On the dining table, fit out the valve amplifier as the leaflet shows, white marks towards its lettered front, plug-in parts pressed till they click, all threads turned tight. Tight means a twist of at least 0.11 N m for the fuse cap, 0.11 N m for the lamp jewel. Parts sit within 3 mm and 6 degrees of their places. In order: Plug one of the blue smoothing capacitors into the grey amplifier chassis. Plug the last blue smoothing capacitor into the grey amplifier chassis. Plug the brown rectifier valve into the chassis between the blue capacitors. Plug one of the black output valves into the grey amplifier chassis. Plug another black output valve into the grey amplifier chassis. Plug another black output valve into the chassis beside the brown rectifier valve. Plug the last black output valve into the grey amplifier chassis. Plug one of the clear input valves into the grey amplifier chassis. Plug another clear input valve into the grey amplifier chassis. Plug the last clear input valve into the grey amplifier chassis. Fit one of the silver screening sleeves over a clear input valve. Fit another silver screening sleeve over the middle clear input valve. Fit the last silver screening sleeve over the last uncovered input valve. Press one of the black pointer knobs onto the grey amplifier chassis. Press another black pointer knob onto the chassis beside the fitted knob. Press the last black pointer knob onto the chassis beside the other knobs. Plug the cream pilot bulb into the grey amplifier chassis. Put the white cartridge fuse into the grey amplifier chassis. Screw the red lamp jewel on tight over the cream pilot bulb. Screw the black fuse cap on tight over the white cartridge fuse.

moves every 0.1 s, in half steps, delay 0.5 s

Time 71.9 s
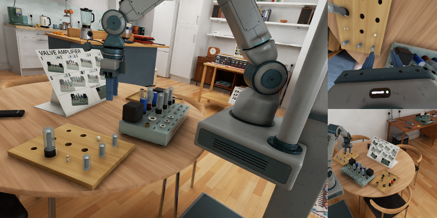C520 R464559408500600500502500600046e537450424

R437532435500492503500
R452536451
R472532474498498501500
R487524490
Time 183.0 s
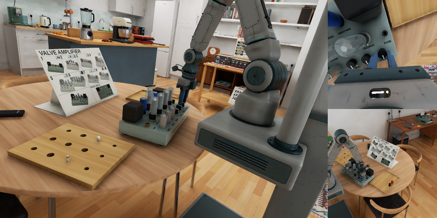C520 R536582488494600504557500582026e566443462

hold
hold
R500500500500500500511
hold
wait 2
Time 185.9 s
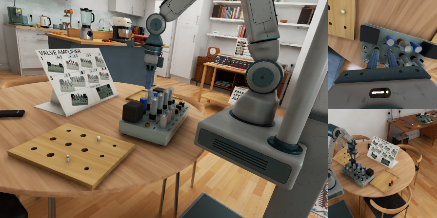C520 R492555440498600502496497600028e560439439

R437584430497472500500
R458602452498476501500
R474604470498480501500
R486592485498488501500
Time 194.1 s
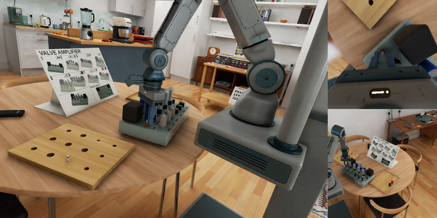C520 R499582420500600500446500584021e541448438

R491436492500510500500
R476428478500518500500
R458432459500528500500
R434460438499538498500
R419490422499544498500e444532470
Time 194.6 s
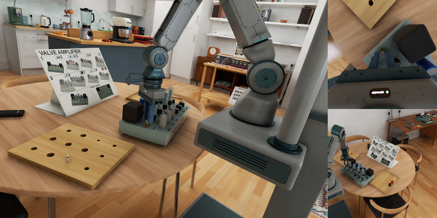C520 R499579420500600500446500584021e543447438

R411518415500548500500e422548462
R411532415500552500500
R412540414500554500500
R412542416500554500500
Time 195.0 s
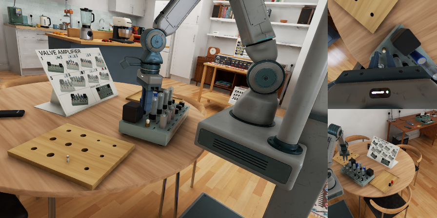C520 R492564414499600500461500592021e549443434

R412544416501552502500
R416548418501548502500
R424552425500542503500
R432552436500532503500
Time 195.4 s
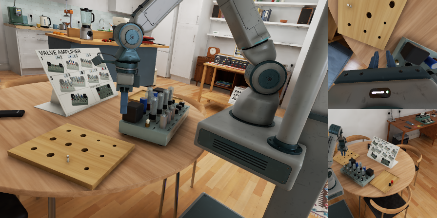C520 R476567399500600500490500600021e536451428

R448550452498522501500
R461548467498514501500
R479536483
R492524493
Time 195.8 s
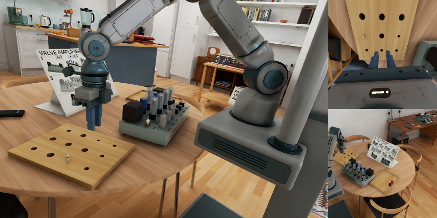C520 R459576381501600500527499596021e522466414

R499512498
hold
hold
hold
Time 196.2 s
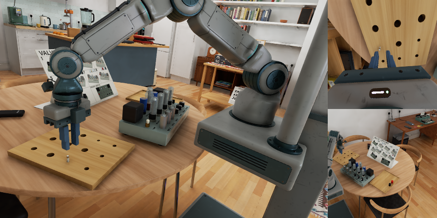C520 R447587370501600500545500590021e513483404

hold
hold
hold
R500510500
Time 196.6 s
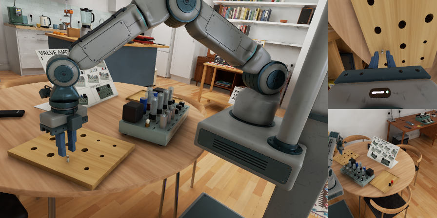C520 R446590369500600499544500590021e512484404

R502520499
R502524499
R500520500
hold
R501504502
hold
R500500500500500500479
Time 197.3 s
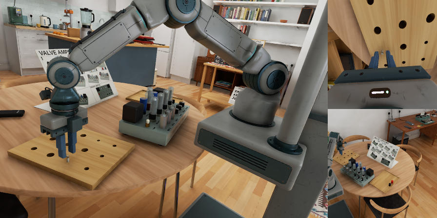C520 R446592369500600499544500590021e511486403

R500500500
hold
hold
hold
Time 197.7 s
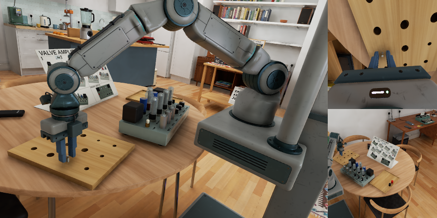C520 R446594369500600499544500590021e511486403

hold
R500490500
R500474500
R501450502500502500500
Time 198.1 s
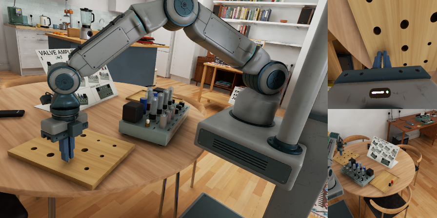C520 R446594369500600499544500590005e511486403

R505428509
R517410528502506499500
R531404549502510499500
R546414576500512500500
R557432593500512500500
R563450603500514500500
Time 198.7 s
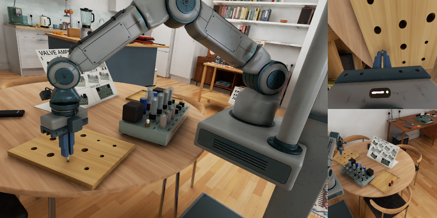C520 R447589369500600499545500589005e513483403

R565462606502516499500e560434560
R568470610500518497500e560442557
R568472610500518497500
R569472608499518498500
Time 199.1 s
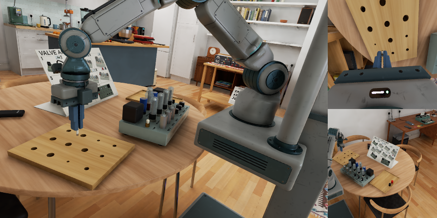C520 R452571378500600500550500587005e521468410

R568472610500518500500
R568472610502520499500
R566472608502520499500
R566472608502520499500
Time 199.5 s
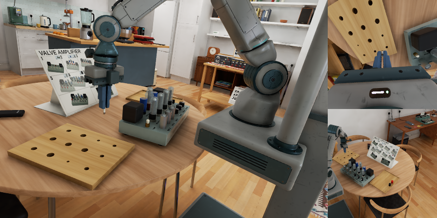C520 R465562400500600500559500581005e534453422

R568472610500520500500
R568472610500520500500
R568472610500520500500
R566472608500520497500
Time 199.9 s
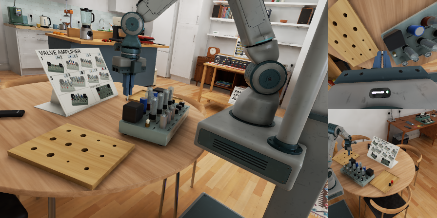C520 R480557423500600500569500572005e548443430

R566472608500520497500
R566474608502518499500
R568476610500518500500
R568488610500516500500
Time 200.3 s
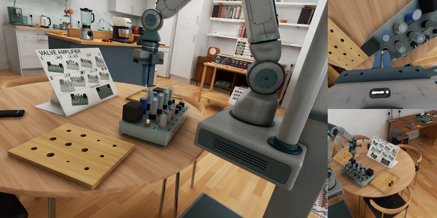C520 R493551445499600500579501561005e562437435

R565506609500516500500
R559540596502514499500
R549570579502514499500
R533594553502512499500
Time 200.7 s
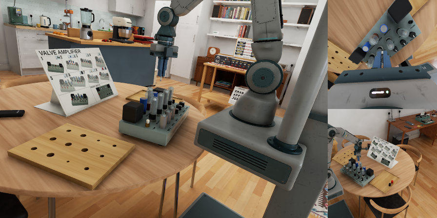C520 R507545468500600500587500550005e571435437

R520598532502510499500
R511588517501506502500
R506570508501504502500
R502548503
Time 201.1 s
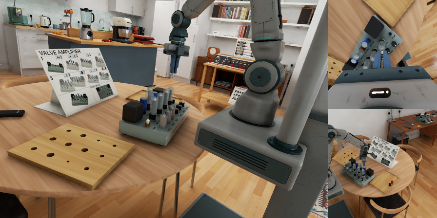C520 R521547490500600499592501539005e573435443

R500530500
R499514498
hold
hold
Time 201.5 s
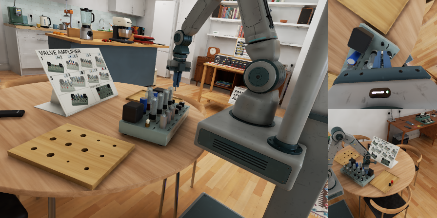C520 R526568498500600500595500533005e563442456

hold
hold
hold
hold
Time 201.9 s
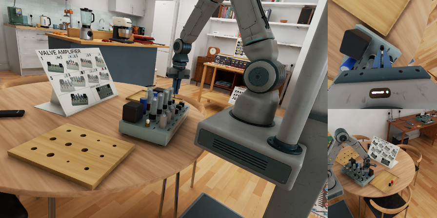C520 R526573498500600500595500532005e560444458

R501502502
R500506503
R498510504
R498512504
R500510503
R500508500
R500506500
R500508500
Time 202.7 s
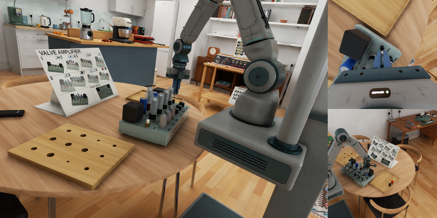C520 R526574498500600500595500532005e560444459

R500508500
R500510500
R500512500
R500512500
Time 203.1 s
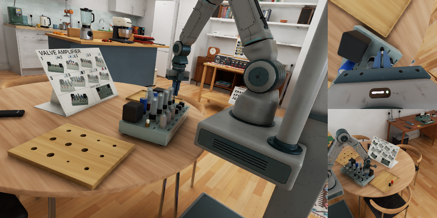C520 R526576499500600500595500532005e559445460

R500510500
R500510500
R500508500
R500506500
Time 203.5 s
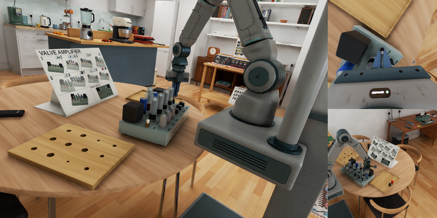C520 R526578499500600500595500532005e558447461

R500504500
R500504500
hold
hold
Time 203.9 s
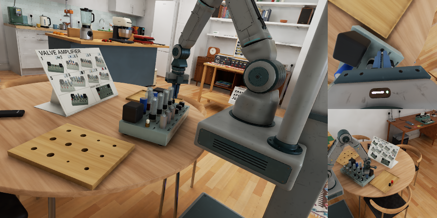C520 R526580499500600500595500532005e557448463

R500500500500500500510
hold
hold
hold
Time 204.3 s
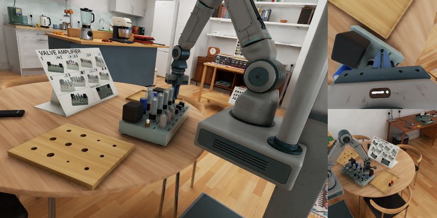C520 R526581499500600500595500532005e556448463

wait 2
R500490500
R500476500
R498454504500490500500
R495436514500478500527
R487430535500462500500
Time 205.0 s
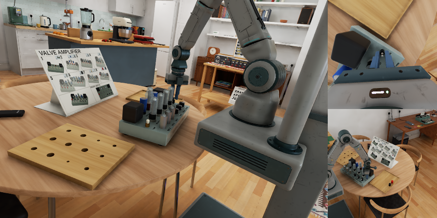C520 R526581499500600500595500532015e556448463

R478436560500448500500
R469464587499430498500
R462492608499416498500
R459518616500406500500
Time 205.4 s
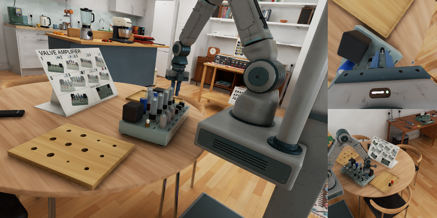C520 R525574499500600500593500536016e559446461

R460532615501402502500
R462538611501400502500
R460540612500400500500
R459544613500404500500
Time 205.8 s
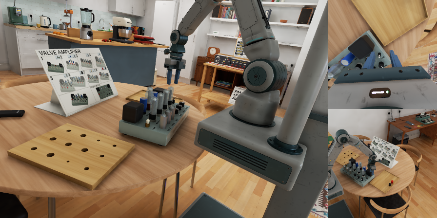C520 R521564513500600500570500571042e564445462

R459548610501410502500
R463552599501424502500
R468554586501440502500
R475554565501458502500
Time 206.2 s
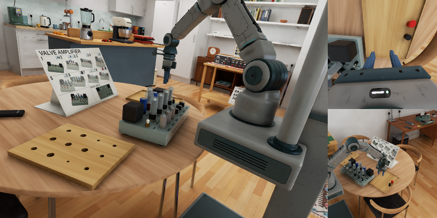C520 R512570537500600500508500600042e561458482

R482550545501474502500
R489538521
R493526508
R498514501
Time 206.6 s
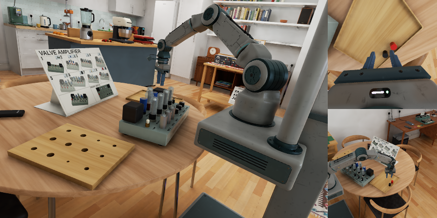C520 R504580561501600499447501585042e557485501

hold
hold
hold
hold
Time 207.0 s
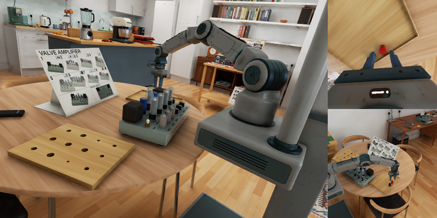C520 R502589567500600499438501578042e555497505

R501510502500498500500
R503522500
R502528499
R502524499
R500512500
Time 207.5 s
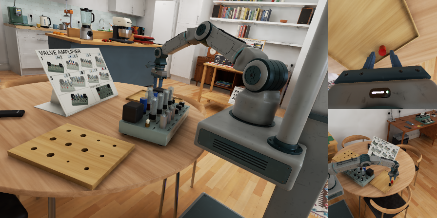C520 R502589567500600500438500578042e555497505

hold
R500500500
R500500500500500500460
R500500500500500500460
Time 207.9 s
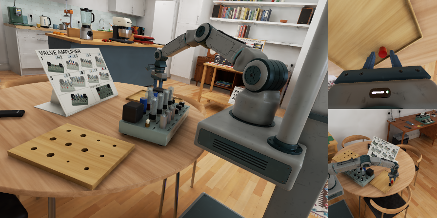C520 R502594567500600500437500578042e554499506

R500500500500500500475
hold
hold
hold
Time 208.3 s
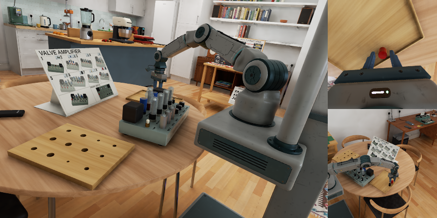C520 R502595567500600500437500578040e554500506

R500488500
R500472500
R500446497500496500500
R500422490500490500500
R499402470500480500500
R497394444500470500500
R498404413500462500500
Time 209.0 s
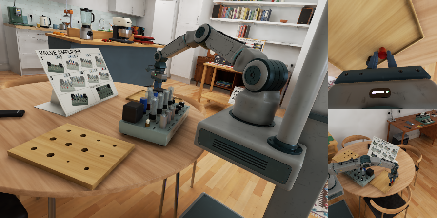C520 R502594567500600500437500578025e554500506

R496422391499456498500
R498444377499452498500
R498460370497448500500
R497468366497444500500
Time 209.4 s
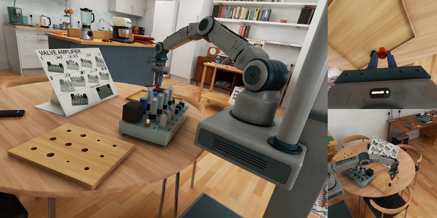C520 R502577563500600500430500571025e558484501

R497470366497442500500
R495472364498440501500e526446449
R497472366498438501500e526452449
R497472366500436500500e521456448
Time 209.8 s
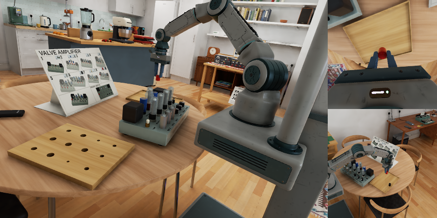C520 R501563544500600501413500549025e562468492

R495472364499436498500
R495472364499436498500
R497472366497436500500
R495472367498436501500
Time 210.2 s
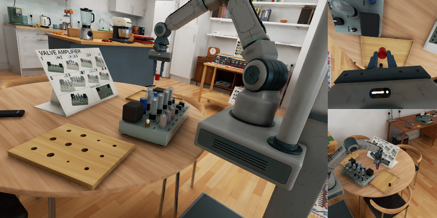C520 R501556513500600500400500505025e569452478

R495470367498436501500
R495470367497438500500
R497472366499442498500
R497480366499444498500
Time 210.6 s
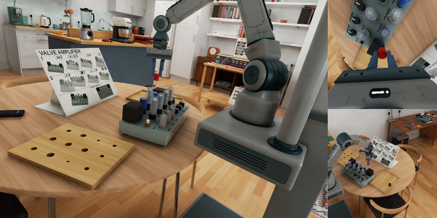C520 R500551488500600501406501465025e572445469

R497492366498448501500
R495522377498452501500
R496554391498456501500
R497584418497462500500
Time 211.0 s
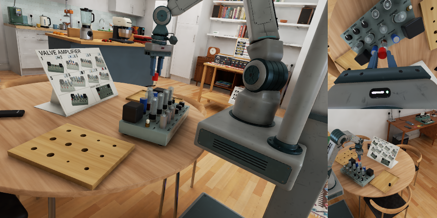C520 R499544457500600500435500424025e574439456

R499598447497468500500
R501592472500476500500
R500576487500484500500
R501552494
